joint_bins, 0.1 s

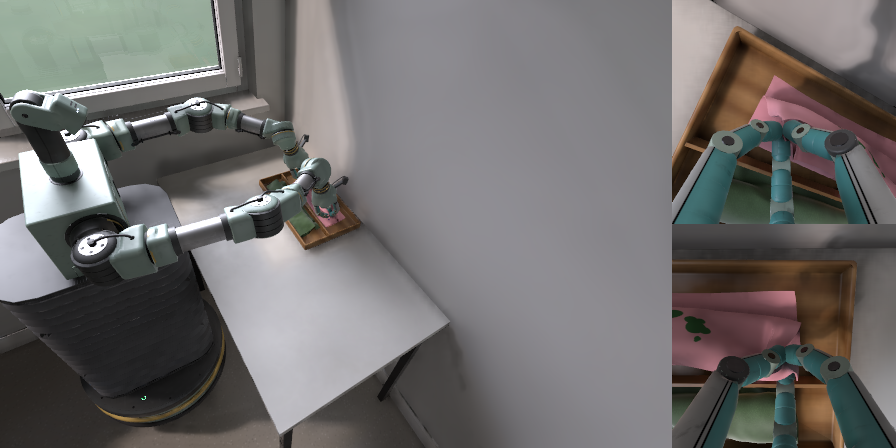R joints 96 13 -108 52 -109 77 -42, 721 -125 840, 32 1 -95, -45 -88 -17, 0, tips 0 -5 147, 6 4 148, -8 7 148. L joints 93 10 -100 52 -122 79 -7, 732 90 849, 41 1 -91, 79 -52 34, 1, tips 0 8 147, 7 -6 147, -6 -7 146. Torso joints 254. Base. Camera 167 -871 1788, 42 53 -73, 85 -52 11

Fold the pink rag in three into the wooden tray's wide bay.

127 128 128 129 128 127 129 20 128 128 128 128 128 128 128 128 128 127 128 128 129 127 127 129 3 128 128 128 128 128 128 128 128 128 128 128 128 128
